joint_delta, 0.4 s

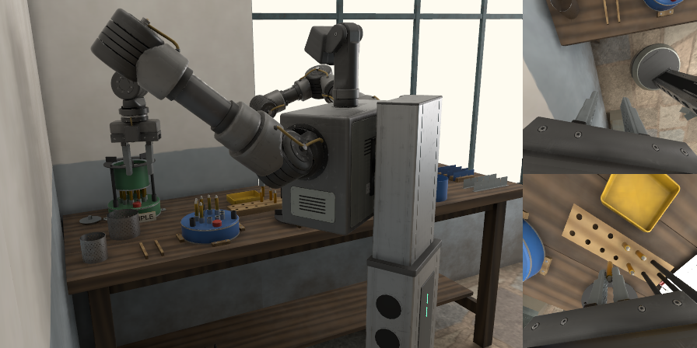R joints 114 35 -124 102 -66 15 -39, 532 -296 116, 0 0 -100, 23 -97 0, 10. L joints 149 43 -129 116 -79 38 99, 431 350 320, 0 0 -100, -80 -61 0, 41. Torso joints 680. Base. Camera -462 1057 582, 58 -78 -25, -81 -59 -3

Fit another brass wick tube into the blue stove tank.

R493387562499484523602490 L499501501503501498503500 T502 B500500500
